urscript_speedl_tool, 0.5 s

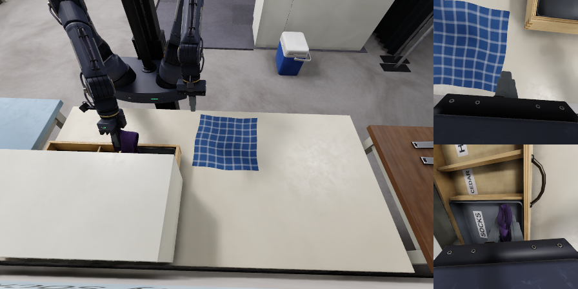R -371 671 414, -2 94 -34, 3 34 94, 14. L -89 651 578, -1 97 -26, -100 0 2, 0. Base. Camera 824, 2 85 52, 100 -2 0

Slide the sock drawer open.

speedl(in_tool([-0.093, -0.018, 0.115, 0.00, 0.00, 0.00]), a=5) # right
rq_move(238) # right
speedl(in_tool([0.000, 0.000, -0.001, 0.00, 0.00, 0.00]), a=5) # left
rq_move(255) # left
set_base([0.000, 0.000, 0.000])
